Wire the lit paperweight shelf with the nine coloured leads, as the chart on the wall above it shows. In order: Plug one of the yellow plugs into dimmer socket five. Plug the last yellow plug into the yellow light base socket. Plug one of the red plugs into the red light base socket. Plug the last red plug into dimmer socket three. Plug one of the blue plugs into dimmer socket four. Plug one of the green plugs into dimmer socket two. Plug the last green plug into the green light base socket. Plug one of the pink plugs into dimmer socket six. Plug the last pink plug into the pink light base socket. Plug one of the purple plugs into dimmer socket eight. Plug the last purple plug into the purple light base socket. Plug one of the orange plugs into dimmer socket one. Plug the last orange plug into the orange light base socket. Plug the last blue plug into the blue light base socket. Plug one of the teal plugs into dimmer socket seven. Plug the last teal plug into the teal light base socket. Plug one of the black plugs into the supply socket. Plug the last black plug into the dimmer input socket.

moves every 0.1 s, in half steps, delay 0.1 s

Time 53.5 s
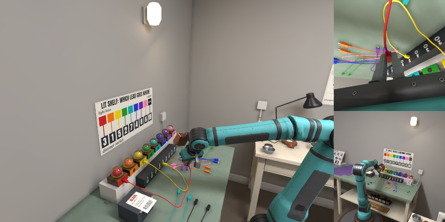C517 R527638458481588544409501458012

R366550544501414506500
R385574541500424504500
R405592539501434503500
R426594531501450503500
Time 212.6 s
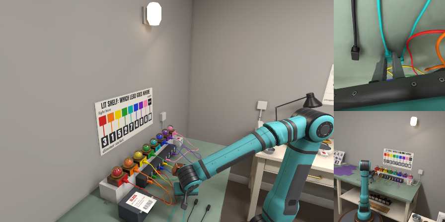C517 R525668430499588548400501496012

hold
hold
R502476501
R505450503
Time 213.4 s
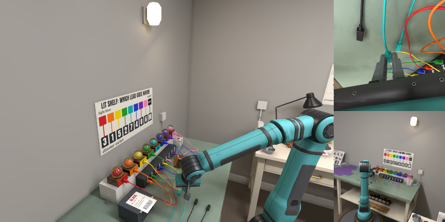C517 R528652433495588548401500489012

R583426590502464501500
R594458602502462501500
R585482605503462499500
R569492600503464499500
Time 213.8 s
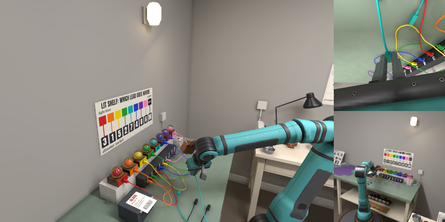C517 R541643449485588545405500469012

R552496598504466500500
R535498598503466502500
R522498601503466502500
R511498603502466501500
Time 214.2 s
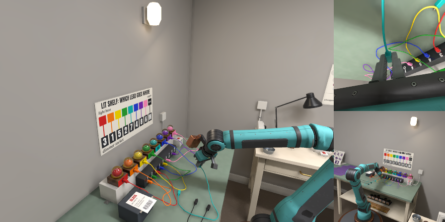C517 R548642465476588541413500450012

R497500609502466501500
R489500616503464499500
R476500624504462500500
R462502632503458502500
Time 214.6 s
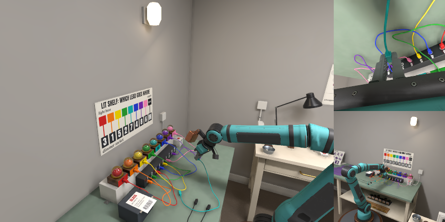C517 R547642484468588536426500433012

R440514625502458501500
R416538608502458501500
R399560585502462501500
R394576568502466501500
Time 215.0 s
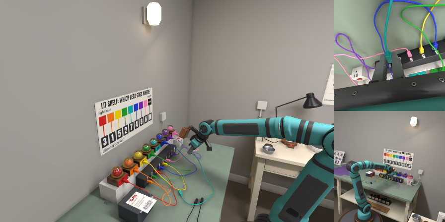C517 R535647502460587527444500417012

R402576554502472501500
R414570543501478503500
R430556532
R448540522
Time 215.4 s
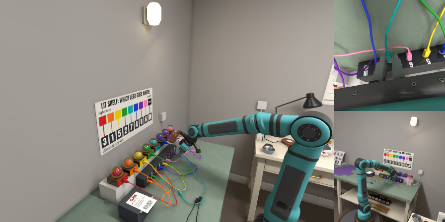C517 R521658510456587522455500411012

R468524513
R484512507500498500500
hold
hold
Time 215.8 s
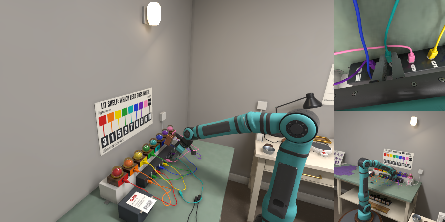C517 R515662513456587522457500410012

hold
R501498498
hold
hold
R499498497
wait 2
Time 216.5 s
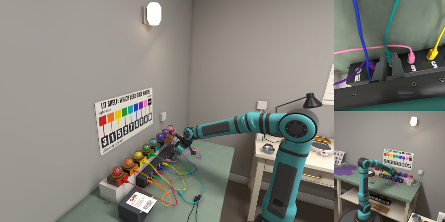C517 R515663512456587521457500410012

hold
R494498501
R489498507
R483498508
R483498508
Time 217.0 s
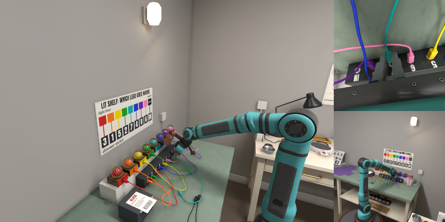C517 R514663513456587521457500410012

R484496507
R484496507
R483496508
R483496508
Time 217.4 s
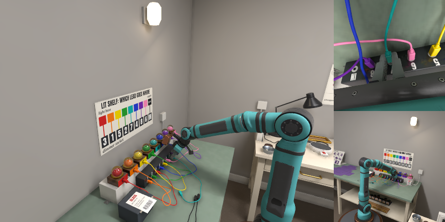C517 R512663514456587521457500410012

R486496508
hold
hold
hold
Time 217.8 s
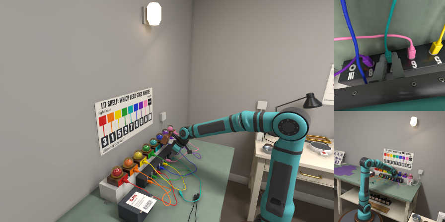C517 R510663515457588521457500410012

R497496501502500501510
R501496498502500501511
hold
R508494495
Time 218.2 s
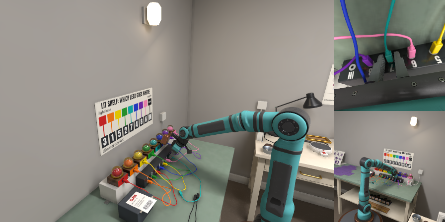C517 R509663515457588521457500410023

R511476493
R520456484502502501500
R528434459500508500500
R536424428500516500507
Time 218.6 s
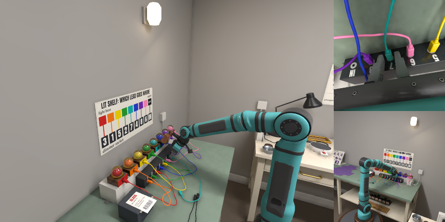C517 R511659514456587522456501410023

R533434391498528499500
R527456363498536499500
R519478349498542499500
R516490347498546499500
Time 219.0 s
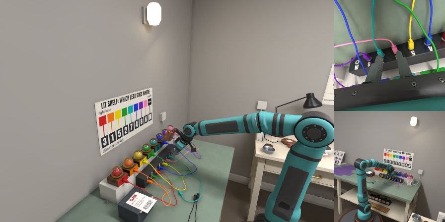C517 R516650499460588527445500416030

R515496349497548498500
R514498350497548498500
R514500350497546498500
R513500348497546498500
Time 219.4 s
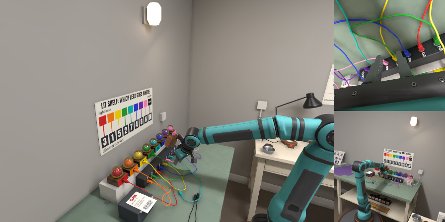C517 R519649471471588536423500437030

R513502348497544498500
R512508349497540498500
R510520367497532498500
R510536390496522500500
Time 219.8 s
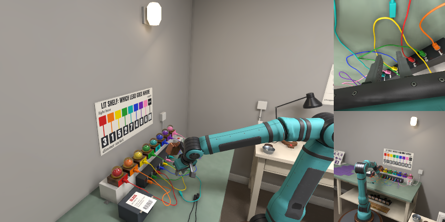C517 R521649446481589542410500457030

R508544427496514500500
R505544458
R502534482
hold
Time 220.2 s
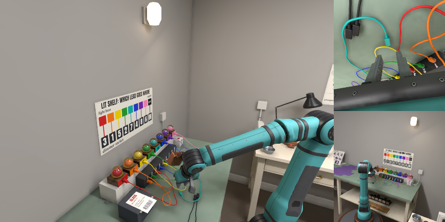C517 R522655435484589542406500465030

R502508497
hold
hold
hold
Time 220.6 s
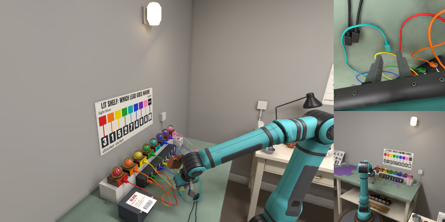C517 R522658434484590541406500465030

R500512507500504500494
R500526514498508499500
R499540516498510499500
R499546513498510499500
R502538508
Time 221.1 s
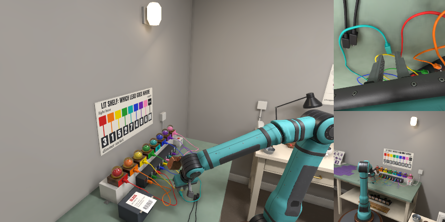C517 R521662435486590541405500468024

R502528504
R502516501
hold
hold
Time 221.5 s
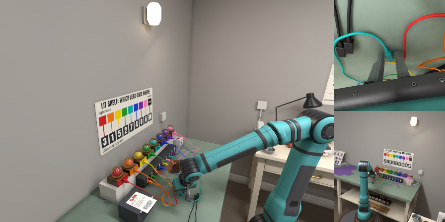C517 R521667437488590541404500471024

R503500499
R503500499500500500476
hold
hold
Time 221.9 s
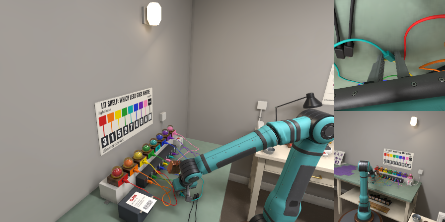C517 R521668437488590541404500471021

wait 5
R502498501
hold
hold
R508492479
R513478464
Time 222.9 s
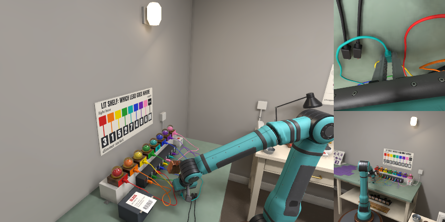C517 R521668437488590541404500471012

R514440459500498500500
R511402471500494500500
R507368485500488500500
R509352494500482500500
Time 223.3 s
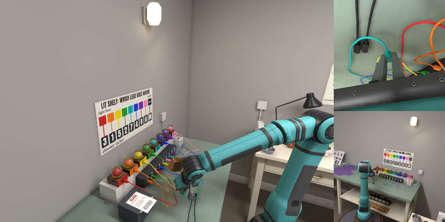C517 R523658431487590541405500469012

R518346497502476501500
R527354510502472501500
R517388548502466501500
R498430593500464500500
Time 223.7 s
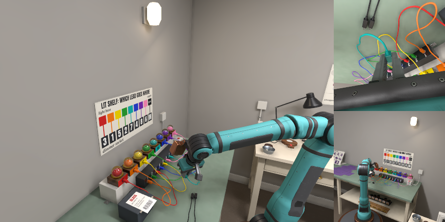C517 R526631433480590539411500454012

R476474624502464501500
R463500638502464501500
R456514642503462502500
R454520646503460502500
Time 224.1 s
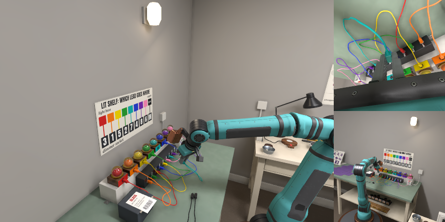C517 R521629454472590533423500436012

R452524647503460502500
R453524650503462502500
R451524649503464502500
R451524649503466502500
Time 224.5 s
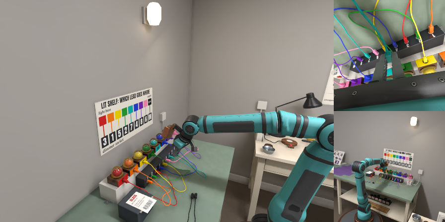C517 R512633478465590526440500420012

R447528644503470502500
R445532636501474503500
R443538613502480501500
R445538588502486501500
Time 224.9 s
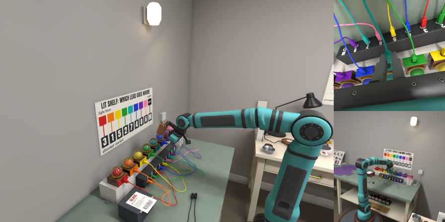C517 R503638500460589521454500411012

R452534557
R463528533
R478516517
R490508505
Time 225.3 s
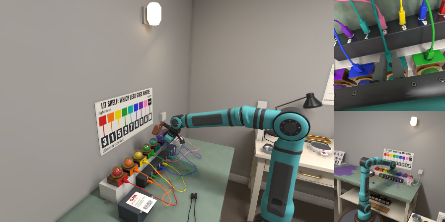C517 R497643508460589520456500410012

hold
hold
hold
R493498503498500499500
R488500504
